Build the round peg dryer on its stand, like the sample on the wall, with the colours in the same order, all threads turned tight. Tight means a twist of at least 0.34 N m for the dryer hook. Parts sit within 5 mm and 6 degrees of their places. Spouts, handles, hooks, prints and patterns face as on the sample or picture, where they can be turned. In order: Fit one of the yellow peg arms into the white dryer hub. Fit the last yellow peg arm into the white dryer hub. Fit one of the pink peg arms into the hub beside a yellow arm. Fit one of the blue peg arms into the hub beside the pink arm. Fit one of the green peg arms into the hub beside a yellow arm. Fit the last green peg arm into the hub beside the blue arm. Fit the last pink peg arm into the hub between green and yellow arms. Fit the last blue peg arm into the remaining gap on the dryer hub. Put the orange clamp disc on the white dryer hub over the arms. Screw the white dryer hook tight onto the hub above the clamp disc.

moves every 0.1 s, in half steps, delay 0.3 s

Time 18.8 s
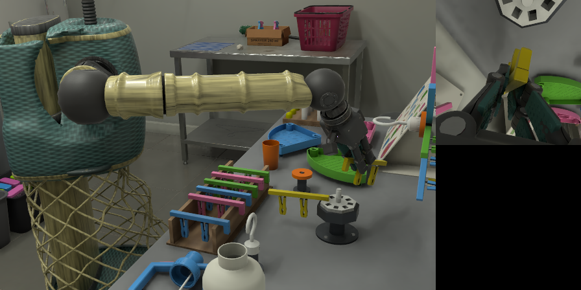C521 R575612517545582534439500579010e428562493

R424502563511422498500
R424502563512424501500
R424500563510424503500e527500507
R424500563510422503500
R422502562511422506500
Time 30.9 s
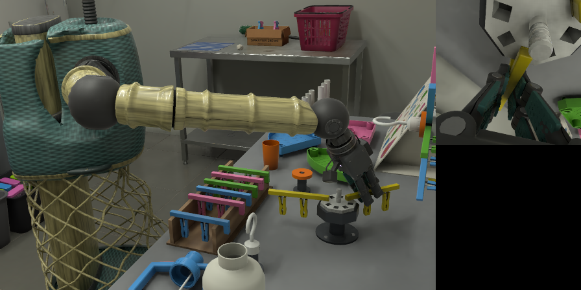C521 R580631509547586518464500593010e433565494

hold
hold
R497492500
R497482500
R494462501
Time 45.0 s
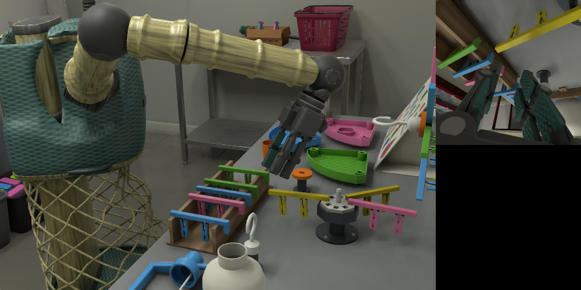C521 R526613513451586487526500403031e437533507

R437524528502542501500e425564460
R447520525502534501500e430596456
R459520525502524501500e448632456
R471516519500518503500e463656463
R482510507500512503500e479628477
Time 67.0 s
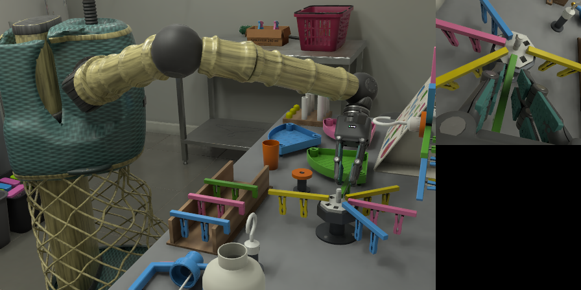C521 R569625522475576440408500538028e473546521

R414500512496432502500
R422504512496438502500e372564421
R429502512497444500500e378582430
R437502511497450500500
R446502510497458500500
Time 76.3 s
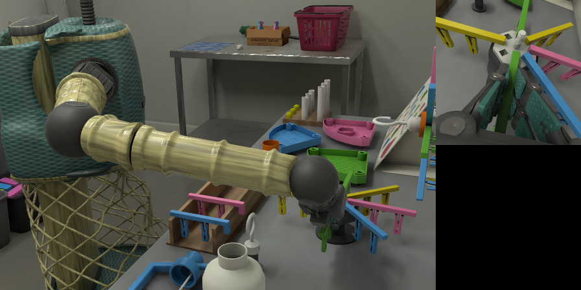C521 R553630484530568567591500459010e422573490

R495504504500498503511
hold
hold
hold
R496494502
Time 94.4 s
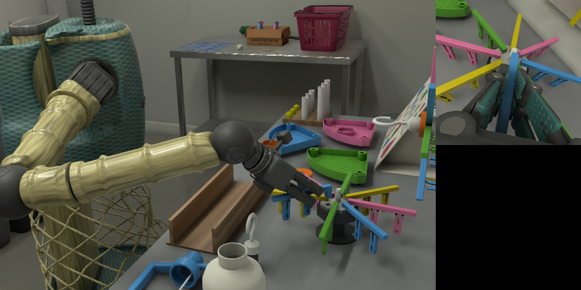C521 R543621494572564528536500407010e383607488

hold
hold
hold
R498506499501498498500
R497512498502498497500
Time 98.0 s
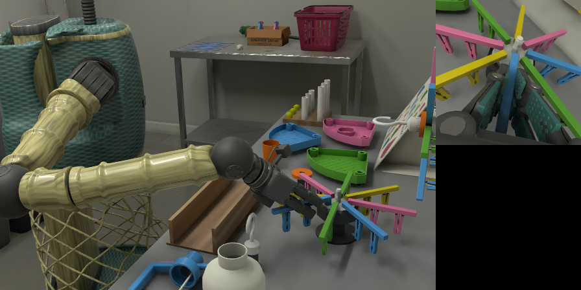C521 R543629494573563529536501407010e382609489

hold
hold
R499502502500500500511
hold
hold
hold
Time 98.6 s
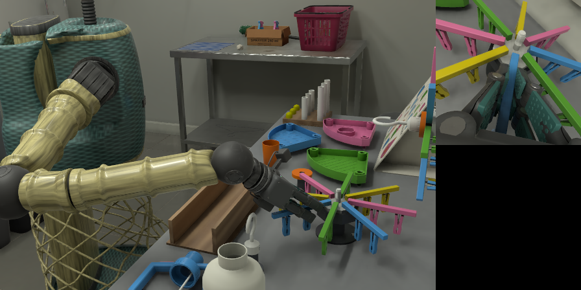C521 R543631494573562529536501407010e381609489

R499498504
R498490503
R496478502
R492458501
R488440506497500500540
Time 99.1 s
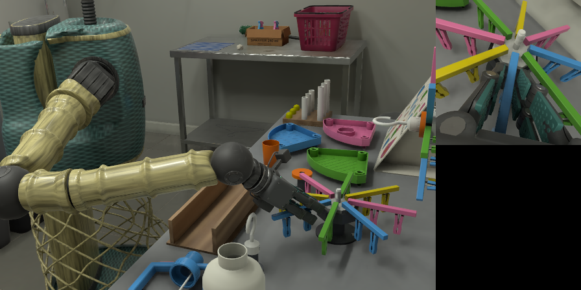C521 R543631494573562529536501407022e381609489

R492434534497506500540
R499440569498514503540
R506464599498520503526
R512484618498524503500
R514496622498524503500
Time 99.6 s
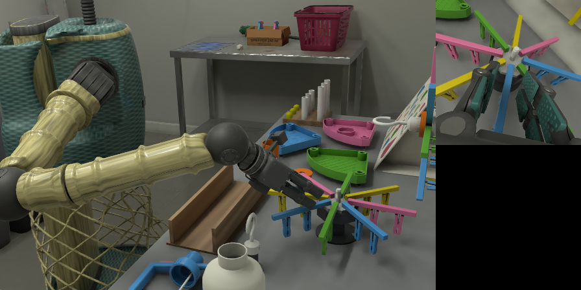C521 R541620496573563527534500406050e381609489

R514498622499524504500
R512502618499522504500
R512510611500520503500
R511522600500516503500
R508530590503512502500
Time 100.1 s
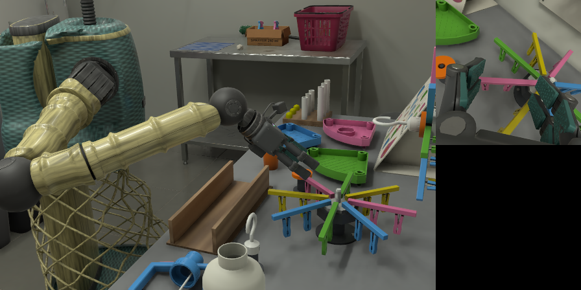C521 R543615525575566510513500401076e388601487

R504534572503508502500
R501532556502506501500
R502526534
R501516523
R500502517
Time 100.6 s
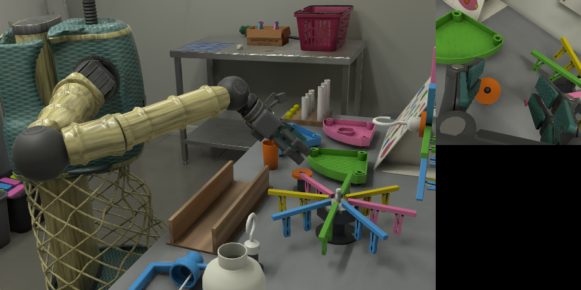C521 R545620553573568499499499400076e403589487

R498498509500500500500
R499498504
hold
hold
hold
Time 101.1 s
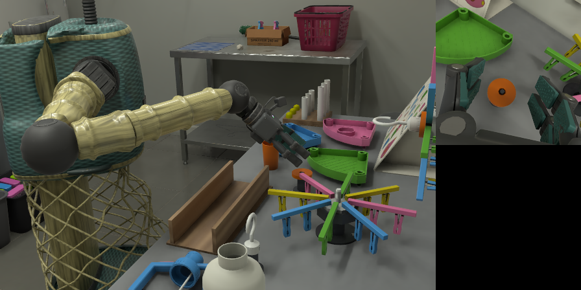C521 R546624559573568498498500400076e407586487

R500500500
R501498498
hold
R500500497
R500500500
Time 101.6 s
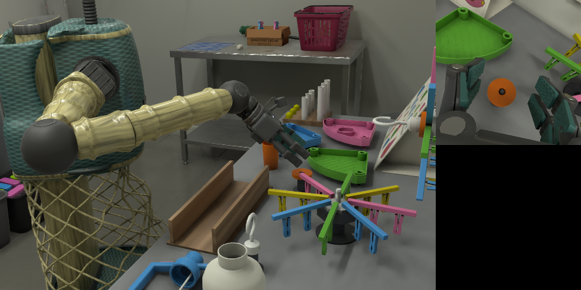C521 R546624558573568498498500400076e407586487

hold
R500500503
R504508501
R512518501
R518532503
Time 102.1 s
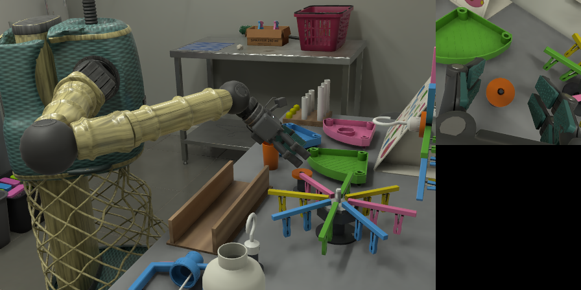C521 R546624558573568498498500400076e407587487

R519544504
R515542503
R506530502
R499516502
R497506500
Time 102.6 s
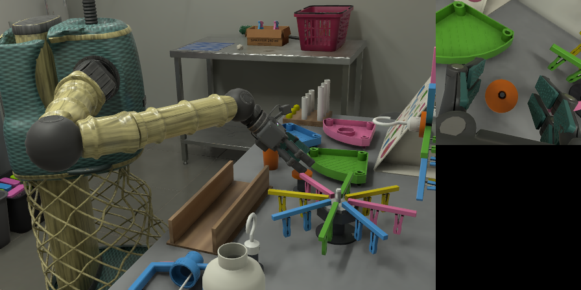C521 R549631558573568498498500400076e410585487

hold
hold
R500498503500500500468
hold
hold
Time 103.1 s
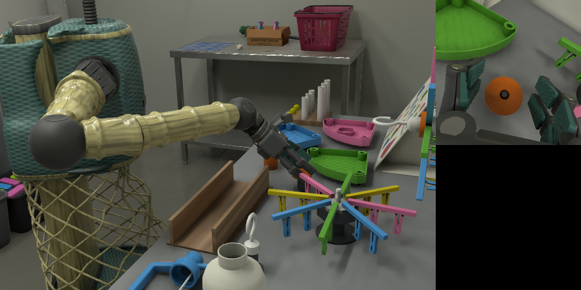C521 R550635558573568498498500400076e411585488

R500500500
hold
hold
hold
hold
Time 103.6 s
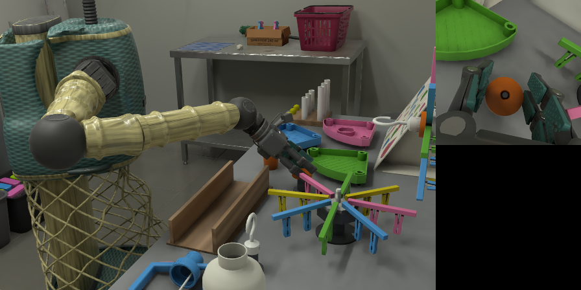C521 R550635558573568499498500400054e411584488

R499490502
R500476500
R500454500
R500436497
R503422482
R509418462
R514436433
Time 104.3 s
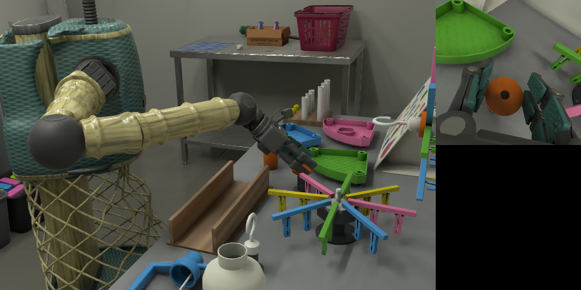C521 R550630558573568499498500400054e411584487

R518458411
R519482400
R520494398
R520500398
R520500398
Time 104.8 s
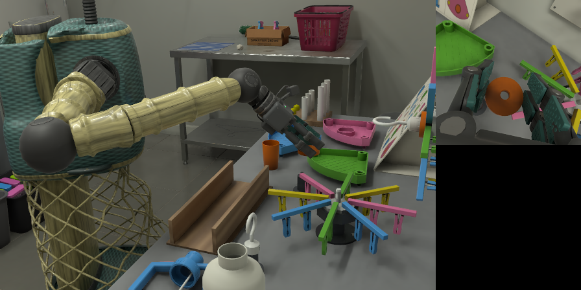C521 R553613545573569499498500400054e406586487

R519500400
R518500401
R515500412
R514500431
R508506459
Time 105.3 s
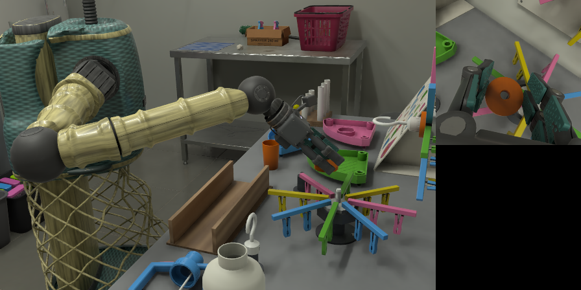C521 R559612517573568499498501400054e401591487

R503510485
R500506503499500502500
R498498509499500502500
hold
hold
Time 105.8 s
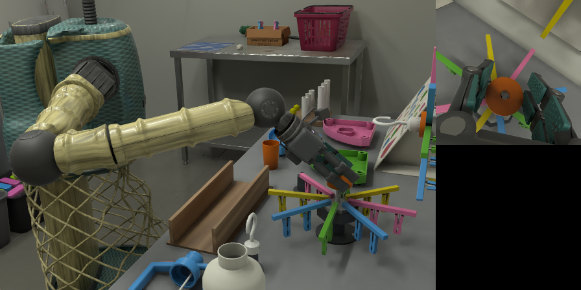C521 R562614500573568499498501400054e401591487

hold
hold
R501498508
R500498510
R499498512
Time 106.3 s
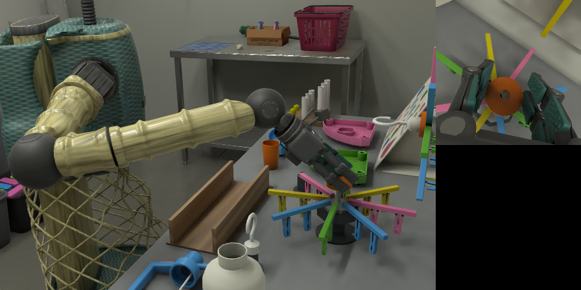C521 R562614500573568499498500400054e401590487

hold
R500502503
hold
R500502500
hold
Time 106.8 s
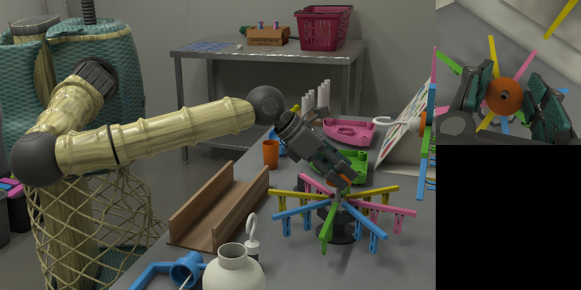C521 R562613502573568498498500400054e402590487

R498508499
R501516498
R501518498
R498518499
R498520499
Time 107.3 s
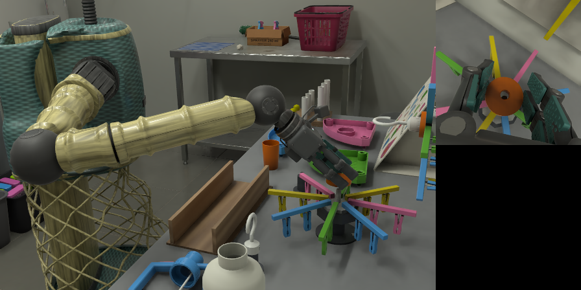C521 R562614502573568498498500400054e401590487

R500520500
R500522500
R500530500
R500536500
R501540498
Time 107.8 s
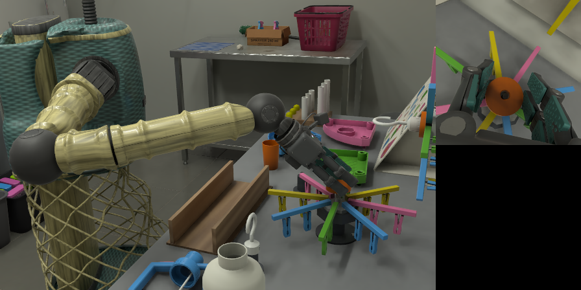C521 R562617502573568498498500400054e401591487

R501542498
hold
hold
R501530498
R502518497
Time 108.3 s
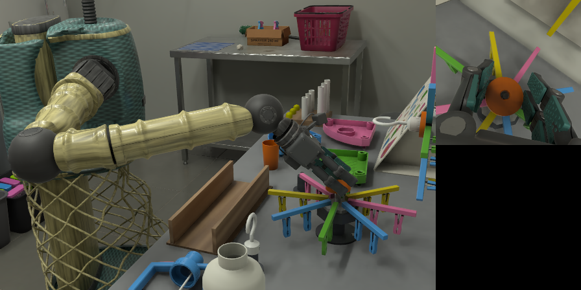C521 R562617502574567497498498400054e400592487

R502506497
R501498498
R501496498
hold
R499498504
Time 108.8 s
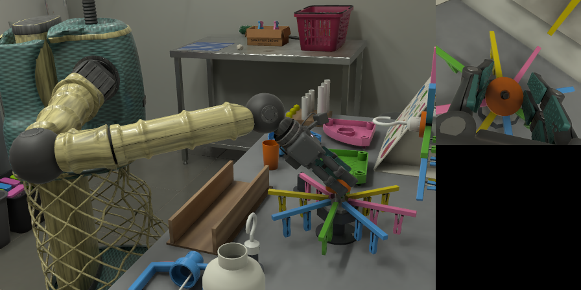C521 R562617502573568498498500400054e401592487

R500502507
R500502507
R500502507
hold
hold
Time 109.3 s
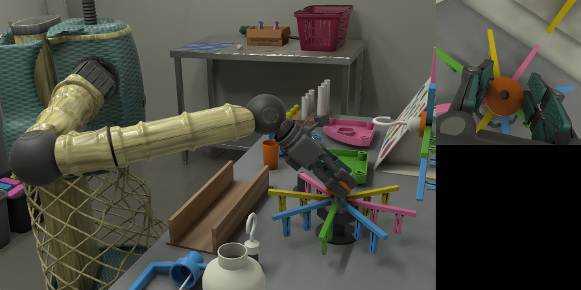C521 R562618501573568499498500400054e401591487

hold
R500504507
R500512507
R499516504
R499516504
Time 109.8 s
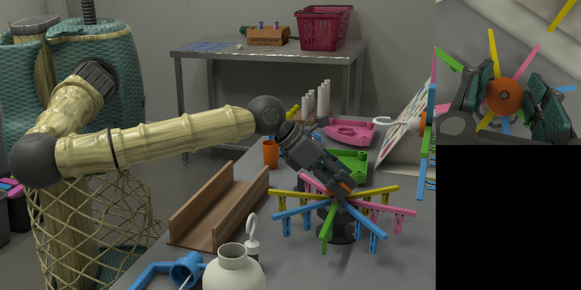C521 R562618501573568499498500400054e401591487

R499512502
R499510502
R499508502
hold
hold
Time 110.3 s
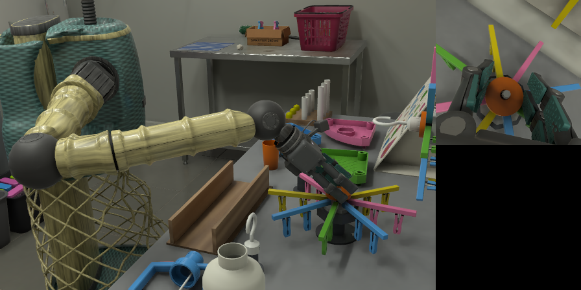C521 R562622502573568498498500400054e401591487

hold
hold
hold
R500502500
R500504497
